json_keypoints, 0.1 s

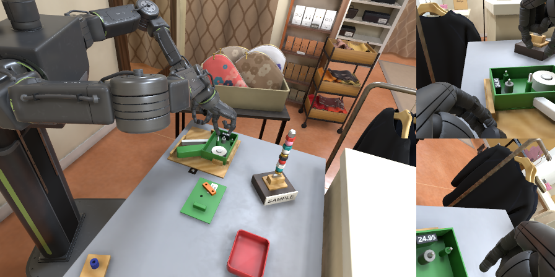R 567 -32 94, 5 -15 -99, 99 12 3, 13, tips 12 22 104, 13 57 105, 5 37 62, -8 34 55, -18 33 50. L 497 104 39, -11 -61 -78, -98 17 1, 18, tips 13 -24 104, 20 -56 105, 6 -54 105, -8 -36 47, -18 -35 43. Base. Camera 439 -676 585, 9 77 -63, 100 -6 8
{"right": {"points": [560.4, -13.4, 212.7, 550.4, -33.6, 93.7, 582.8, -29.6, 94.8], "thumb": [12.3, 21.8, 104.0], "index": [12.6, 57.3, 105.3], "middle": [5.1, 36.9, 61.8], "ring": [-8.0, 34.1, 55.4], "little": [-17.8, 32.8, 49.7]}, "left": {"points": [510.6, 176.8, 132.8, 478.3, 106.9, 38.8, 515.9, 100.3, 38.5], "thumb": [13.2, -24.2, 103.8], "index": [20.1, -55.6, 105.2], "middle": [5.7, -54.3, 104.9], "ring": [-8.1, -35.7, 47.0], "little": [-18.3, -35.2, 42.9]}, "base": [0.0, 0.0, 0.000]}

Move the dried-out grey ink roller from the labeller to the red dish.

{"right": {"points": [575.7, 9.1, 203.2, 560.5, 5.8, 83.1, 593.1, 6.5, 83.4], "thumb": [12.2, 21.9, 104.0], "index": [12.4, 56.9, 105.3], "middle": [5.1, 37.1, 62.0], "ring": [-8.3, 33.8, 54.9], "little": [-18.0, 33.2, 49.0]}, "left": {"points": [510.6, 177.1, 132.8, 485.6, 105.9, 38.7, 508.4, 101.8, 38.6], "thumb": [15.2, -35.3, 100.4], "index": [18.7, -47.6, 102.9], "middle": [5.6, -50.2, 103.5], "ring": [-8.1, -35.8, 46.8], "little": [-17.8, -34.4, 43.4]}}
